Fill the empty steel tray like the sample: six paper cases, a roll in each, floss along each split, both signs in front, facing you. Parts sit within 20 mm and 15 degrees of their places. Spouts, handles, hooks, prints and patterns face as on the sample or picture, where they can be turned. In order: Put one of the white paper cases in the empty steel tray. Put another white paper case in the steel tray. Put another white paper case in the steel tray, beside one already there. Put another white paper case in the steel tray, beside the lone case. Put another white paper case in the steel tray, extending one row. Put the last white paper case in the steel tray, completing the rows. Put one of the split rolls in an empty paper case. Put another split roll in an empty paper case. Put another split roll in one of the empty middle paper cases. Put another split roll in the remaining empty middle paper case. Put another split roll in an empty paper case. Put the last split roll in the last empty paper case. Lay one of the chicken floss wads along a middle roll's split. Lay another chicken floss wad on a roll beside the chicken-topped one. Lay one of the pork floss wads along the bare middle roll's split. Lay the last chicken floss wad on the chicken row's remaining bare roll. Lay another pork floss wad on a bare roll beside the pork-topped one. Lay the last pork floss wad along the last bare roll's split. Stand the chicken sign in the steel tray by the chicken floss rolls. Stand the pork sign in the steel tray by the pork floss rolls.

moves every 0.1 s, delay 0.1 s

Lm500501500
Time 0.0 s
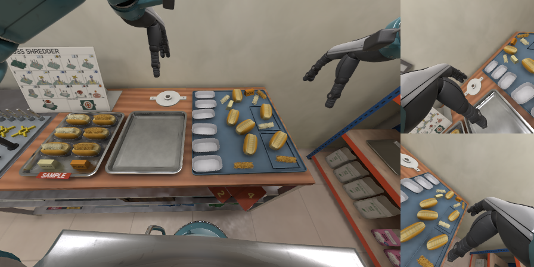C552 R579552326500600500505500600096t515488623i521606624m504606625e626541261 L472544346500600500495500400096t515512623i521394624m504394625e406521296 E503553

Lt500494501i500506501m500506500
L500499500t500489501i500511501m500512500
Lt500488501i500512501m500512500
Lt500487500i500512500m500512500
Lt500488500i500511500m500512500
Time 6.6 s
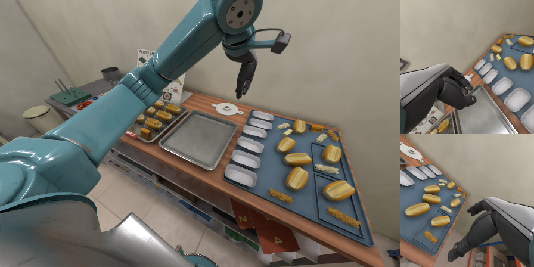C544 R615555272500600500552500585096t515488623i521606624m504606625e625552198 L530547340500600500448500415015t515468624i521438625m504438625e459541331 E532544

L499515470502497499500e492489501
L499526466502497499500e491491501
L499535467501497499500e491492501
L499541470501497499500e494492500
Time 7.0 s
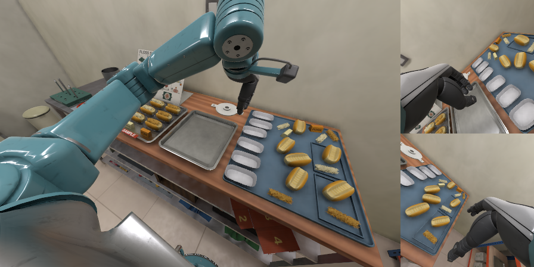C544 R615555272500600500552500585096t515488623i521606624m504606625e625552198 L530555328502600503452503413015t515468624i521438625m504438625e456538331 E532544

L499544474501497500500e497491500
L499545476501498500500e502491499
L499547478500498499500e505495499
L500547480500498499500e509507500
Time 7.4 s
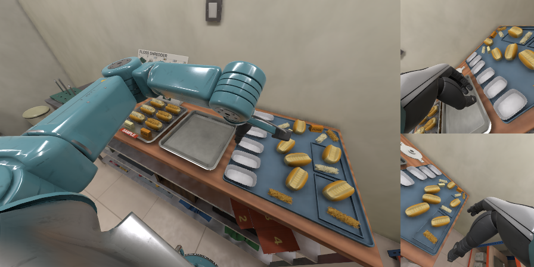C544 R615555272500600500552500585096t515488623i521606624m504606625e625552198 L529574317502600505455505411015t515468624i521438625m504438625e455535331 E532544

L499547482500498500500e514519499
L499546483501498500500e515526498
L500542485e513526497
L500536488e510523497
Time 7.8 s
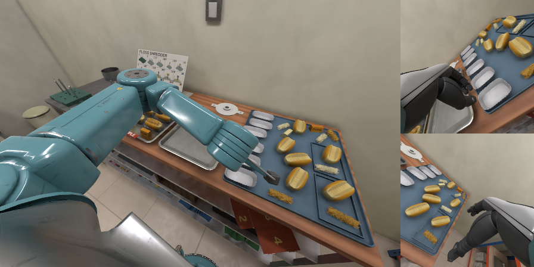C544 R615555272500600500552500585096t515488623i521606624m504606625e625552198 L529593310502600506458507410015t515468624i521438625m504438625e460541331 E532544

L500524492500499499500e506516498
L500511497
L500501499500500500500
hold
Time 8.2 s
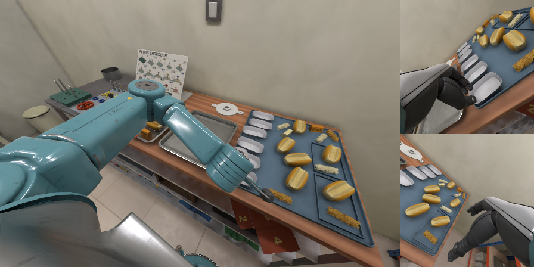C544 R615555272500600500552500585096t515488623i521606624m504606625e625552198 L529602307503600506459507409015t515468624i521438625m504438625e463548330 E532544

hold
hold
L501501500
L509506497
L516513493
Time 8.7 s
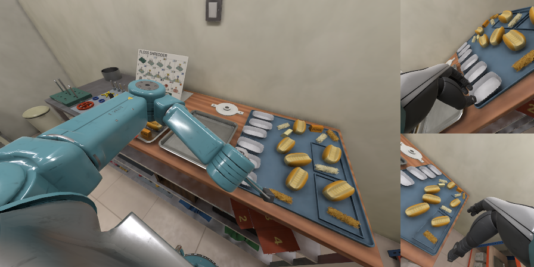C544 R615555272500600500552500585096t515488623i521606624m504606625e625552198 L529602307503600506459507409015t515468624i521438625m504438625e463548330 E532544

L515523493
L509529496t500498500i500503500m500503500
L503527499t500496500i500505500m500505500e504513496
L500521500t500496500i500505500m500505500
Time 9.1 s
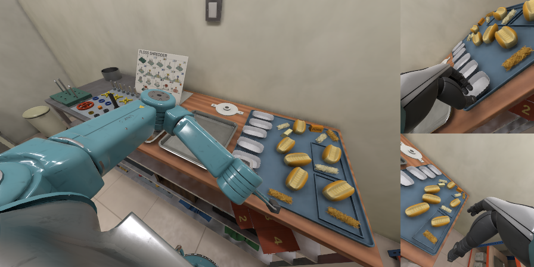C544 R615555272500600500552500585096t515488623i521606624m504606625e625552198 L534612304502600506458507409012t515467624i521440625m504440625e469553327 E532544

L500511500t500496500i500505500m500505500
L500504500t500496500i500505500m500505500
Lt500496500i500505500m500505500
Lt500496500i500505500m500504500
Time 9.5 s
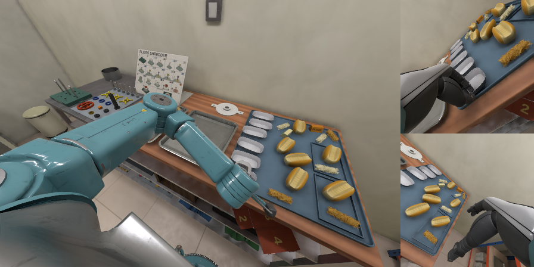C544 R615555272500600500552500585096t515488623i521606624m504606625e625552198 L535616305503600506458507409001t516462625i521446626m504446626e469556327 E532544

Lt500497499i500502499m500500499
Lt500496498i500502498m500500499
hold
L500495500
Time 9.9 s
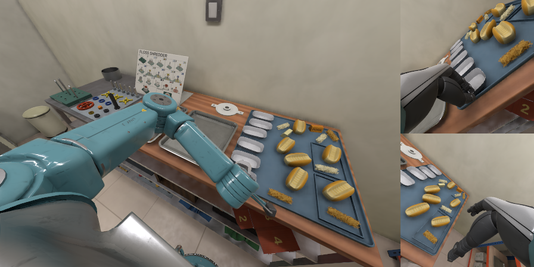C544 R615555272500600500552500585096t515488623i521606624m504606625e625552198 L535616305503600506458507409000t515462624i521447625m504447625e469556327 E532544

L500482500t500497499i500501499
L498469504
L494460512501500499500e489474507
L490459521502500499500
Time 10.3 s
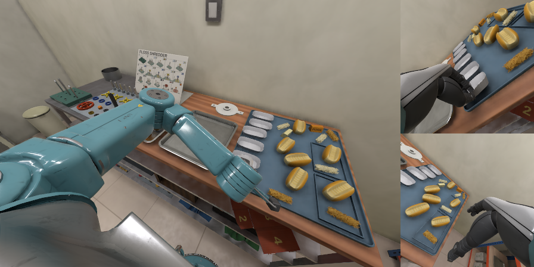C544 R615555272500600500552500585096t515488623i521606624m504606625e625552198 L534607306503600506458507409000t515461624i521447625m504447625e468553328 E532544

L485464532503500499500
L481474540504500498500
L479485544505500498500
L478493546505500498500e452492502
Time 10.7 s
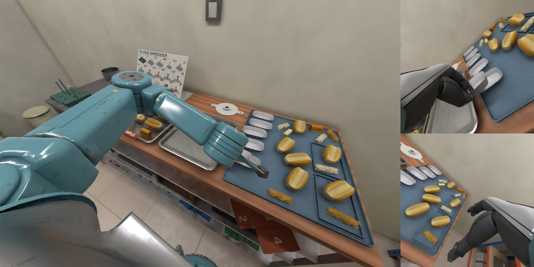C544 R615555272500600500552500585096t515488623i521606624m504606625e625552198 L526593322506599512459513410000t515461624i521447625m504447625e450542332 E532544

L477497548504500498500e453494498
L477499548504500498500e454496496
L477500548505500498500
L477500548505500498500
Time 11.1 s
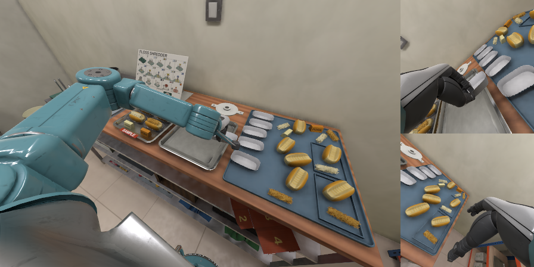C544 R615555272500600500552500585096t515488623i521606624m504606625e625552198 L518592340508598517459519411000t515461624i521447625m504447625e436540331 E532544

L477501547505500498500
L477501547505500498500
L477501548505500498500e476500491
L477503548505500497500e479500491
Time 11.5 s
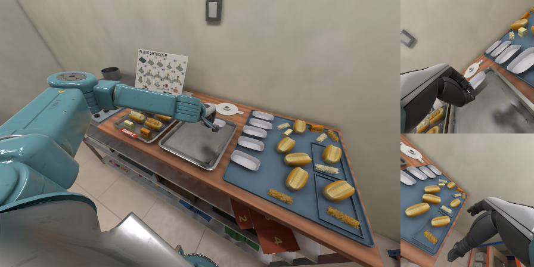C544 R615555272500600500552500585096t515488623i521606624m504606625e625552198 L507592363511596525459527413000t515461624i521447625m504447625e419541326 E532544

L477507547505500497500t501498500m500502499
L477512545504499498500
L479517543504500498500
L481519540504500498500
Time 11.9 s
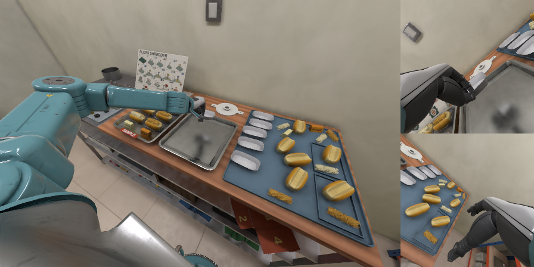C544 R615555272500600500552500585096t515488623i521606624m504606625e625552198 L499596380514594530461533414000t516461624i521447625m504447625e414543324 E532544

L484519533504500498500
L489515524
L495508512
hold
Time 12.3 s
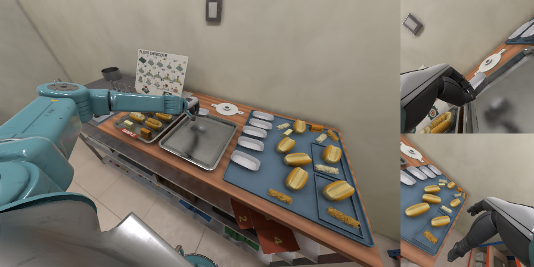C544 R615555272500600500552500585096t515488623i521606624m504606625e625552198 L493603393516593534461537416000t516461624i521447625m504447625e413546323 E532544

hold
L500510500500499500500
L500520500500498500500e506506502
L501525500
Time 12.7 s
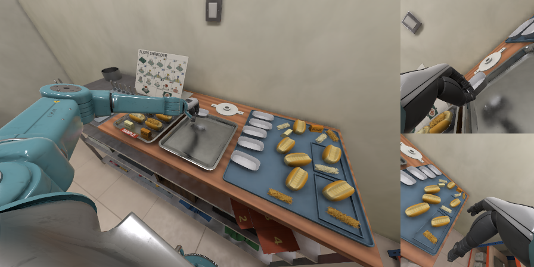C544 R615555272500600500552500585096t515488623i521606624m504606625e625552198 L493607393515593534462537415000t516461624i521447625m504447625e415548324 E532544

L501524500
L500521500
L500515500
L500508500t500499500i500501500m500501500
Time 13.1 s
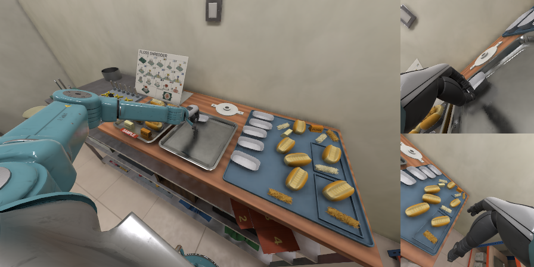C544 R615556272500600500552500585096t515488623i521606624m504606625e625552198 L493615393515593534463537415000t516461624i521447625m504447625e416552324 E532544

L500504500t500501500i500499500m500499500
Lt500502500i500499500m500498500
Lt500502500i500498500m500497500
Lt500503500i500497500m500497500
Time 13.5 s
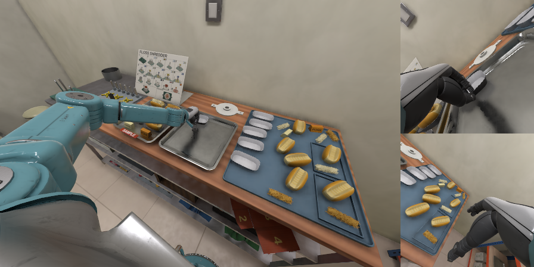C544 R615555272500600500552500585096t515488623i521606624m504606625e625552198 L493617393515593534463537415003t516463624i521445625m504445625e417553324 E532544

Lt500504500i500495500m500494500
Lt500503500i500495500
Lt500499500i500499500m500499500
L500491500t500502500i500497500m500498500
